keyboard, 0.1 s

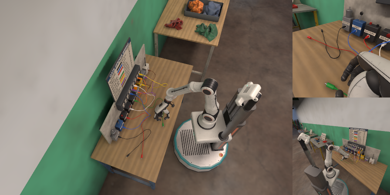R 63 1779 772, 19 87 -45, -98 14 -14, 14, tips 24 42 155, 24 92 156, 9 62 105, -14 57 94, -30 55 84. Base. Camera 1819, -5 87 50, 100 5 0

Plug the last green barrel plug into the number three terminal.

> f5 s9
